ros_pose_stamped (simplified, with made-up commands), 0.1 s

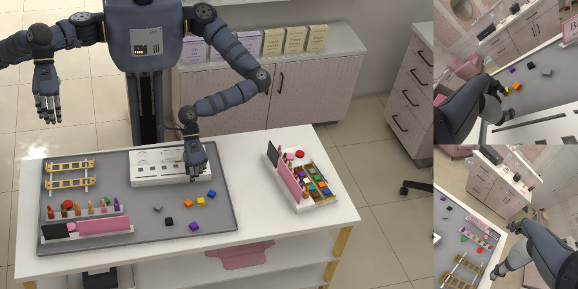R 502 -325 409, 0 0 -100, 100 0 0, 96, tips 15 -12 123, 21 106 124, 4 106 125, -13 107 122, -28 104 102. L 568 86 74, 15 -7 -99, -98 -12 -14, 20, tips 15 -22 124, 15 -71 125, 6 -44 74, -10 -40 65, -22 -39 59. Base. Camera 1764 -155 1468, -68 19 -71, 22 97 5
right_pose: {position: {x: 0.5021, y: -0.3252, z: 0.4091}, orientation: {x: 0.707, y: 0.707, z: 0.000, w: 0.000}}
right_gripper: {position: 0.0960}
right_thumb: {thumb_x: 0.0149, thumb_y: -0.0120, thumb_z: 0.1231}
right_index: {index_x: 0.0211, index_y: 0.1056, index_z: 0.1242}
right_middle: {middle_x: 0.0039, middle_y: 0.1063, middle_z: 0.1253}
right_ring: {ring_x: -0.0125, ring_y: 0.1067, ring_z: 0.1216}
right_little: {little_x: -0.0281, little_y: 0.1044, little_z: 0.1022}
left_pose: {position: {x: 0.5683, y: 0.0860, z: 0.0739}, orientation: {x: -0.745, y: 0.662, z: -0.082, w: 0.023}}
left_gripper: {position: 0.0200}
left_thumb: {thumb_x: 0.0149, thumb_y: -0.0223, thumb_z: 0.1240}
left_index: {index_x: 0.0155, index_y: -0.0708, index_z: 0.1252}
left_middle: {middle_x: 0.0060, middle_y: -0.0437, middle_z: 0.0740}
left_ring: {ring_x: -0.0099, ring_y: -0.0400, ring_z: 0.0647}
left_little: {little_x: -0.0216, little_y: -0.0394, little_z: 0.0591}
base: {forward: 0.0000, left: 0.0000, turn_left: 0.000}

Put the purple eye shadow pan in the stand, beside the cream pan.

left_pose: {position: {x: 0.6203, y: 0.0805, z: 0.0687}, orientation: {x: -0.765, y: 0.637, z: -0.092, w: 0.006}}
left_thumb: {thumb_x: 0.0150, thumb_y: -0.0216, thumb_z: 0.1240}
left_index: {index_x: 0.0154, index_y: -0.0705, index_z: 0.1252}
left_middle: {middle_x: 0.0057, middle_y: -0.0438, middle_z: 0.0746}
left_ring: {ring_x: -0.0099, ring_y: -0.0402, ring_z: 0.0654}
left_little: {little_x: -0.0215, little_y: -0.0397, little_z: 0.0591}
